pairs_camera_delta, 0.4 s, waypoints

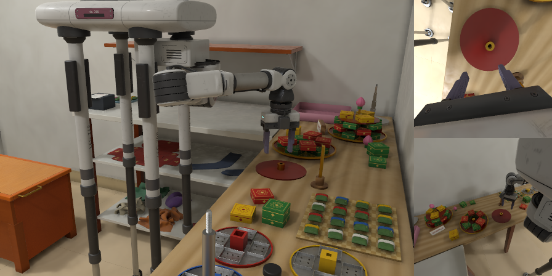R 228 34 1178, 0 95 30, 99 -5 15, 67. Base. Camera 479, 1 -95 -30

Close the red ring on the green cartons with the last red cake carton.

position x=-60 y=+61 z=-133 rotation rx=-0.2 ry=+2.5 rz=+0.9 | base forward=+0 left=+0 turn_left=+0.0
